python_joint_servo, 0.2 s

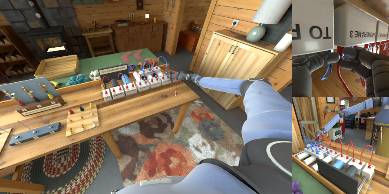R joints 63 56 -97 56 23 47 -2, 993 -517 103, 65 75 -15, -75 66 6, 1, tips 0 -13 161, 15 14 163, -15 8 159. Torso joints 757. Base. Head -16 46. Camera 125 -21 761, 67 -19 -72, -28 -96 0
arm.servo_j([1.093, 0.981, -1.685, 0.984, 0.402, 0.820, -0.028])
arm.gripper.move(0.001)
arm.move_thumb(0.000, -0.013, 0.161)
arm.move_index(0.015, 0.014, 0.163)
arm.move_middle(-0.015, 0.008, 0.159)
torso.move(0.757)
base.move(0.000, 0.000, 0.000)
head.move(-0.279, 0.801)

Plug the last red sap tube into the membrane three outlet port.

arm.servo_j([1.094, 0.981, -1.686, 0.983, 0.401, 0.821, -0.029])
arm.gripper.move(0.013)
arm.move_thumb(0.000, -0.021, 0.159)
arm.move_index(0.015, 0.020, 0.160)
arm.move_middle(-0.015, 0.020, 0.160)
